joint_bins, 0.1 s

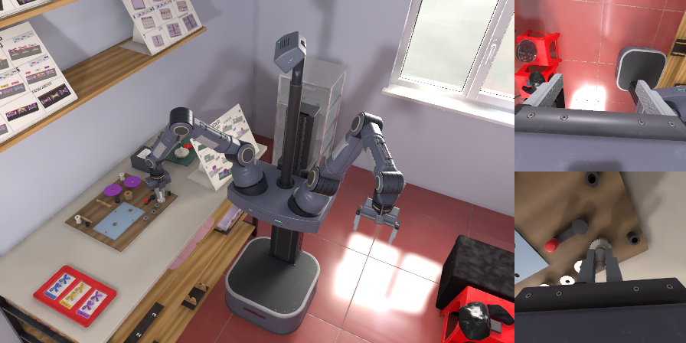R joints 21 38 -53 108 38 33 24, 251 -535 47, 0 0 -100, -90 44 0, 13. L joints 28 1 2 79 -18 91 -28, 342 464 407, 0 0 -100, 0 -100 0, 110. Torso joints 536. Base. Camera 1375 497 1441, -70 -32 -64, -45 89 4

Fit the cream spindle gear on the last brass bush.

121 124 118 129 125 134 127 17 128 128 128 128 128 128 128 255 128 128 128 128
